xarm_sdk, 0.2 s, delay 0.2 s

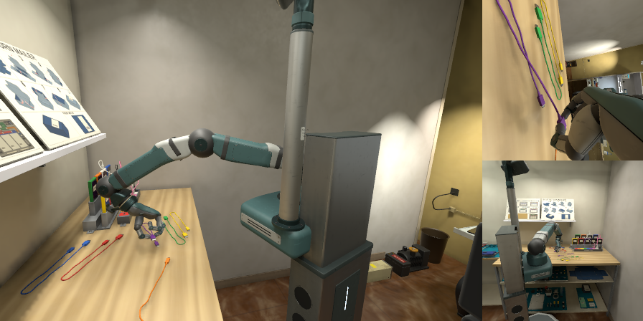R 330 429 51, -54 0 -84, 5 -100 -4, 4, tips 18 33 106, 18 60 107, 7 45 63. Base. Camera -462 631 501, 79 -58 -20, -59 -81 3
arm.set_servo_cartesian([329.7, 429.3, 50.7, -177.5, 32.6, 4.2])
arm.set_gripper_position(40)
arm.move_thumb(17.8, 33.2, 106.2)
arm.move_index(18.2, 60.2, 107.3)
arm.move_middle(6.6, 45.1, 63.4)
base.move(0.0, 0.0, 0.0)

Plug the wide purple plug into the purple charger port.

arm.set_servo_cartesian([339.0, 403.6, 143.7, -157.9, 33.5, 26.5])
arm.set_gripper_position(4)
arm.move_thumb(19.0, 43.2, 101.1)
arm.move_index(20.3, 51.2, 103.2)
arm.move_middle(6.6, 45.1, 62.4)
